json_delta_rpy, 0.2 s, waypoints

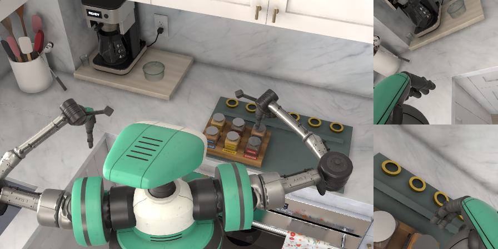R 483 -401 113, 1 9 -100, 87 -49 -3, 54, tips 15 12 124, 24 82 126, 6 82 126, -10 41 66, -22 39 60. L 392 227 222, 0 0 -100, -100 0 0, 96, tips 15 12 123, 21 -106 124, 4 -106 125, -13 -107 122, -28 -104 102. Base. Camera -659 -8 1258, 71 -7 -70, -11 -99 -2

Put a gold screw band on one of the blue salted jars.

{"right": {"position": {"x": 45.1, "y": -3.5, "z": 5.7}, "rotation": {"roll": -0.9, "pitch": 0.5, "yaw": 3.0}, "grip": 0.64, "thumb": {"thumb_x": 0.8, "thumb_y": -3.6, "thumb_z": 0.0}, "index": {"index_x": 0.0, "index_y": 3.6, "index_z": 0.0}, "middle": {"middle_x": 0.0, "middle_y": 3.6, "middle_z": 0.0}, "ring": {"ring_x": 0.0, "ring_y": 0.1, "ring_z": -0.5}, "little": {"little_x": 0.2, "little_y": 0.0, "little_z": 0.0}}, "left": {"position": {"x": 0.2, "y": 0.3, "z": -0.2}}, "base": {"forward": -0.1, "left": 0.0, "turn_left": 0.0}}
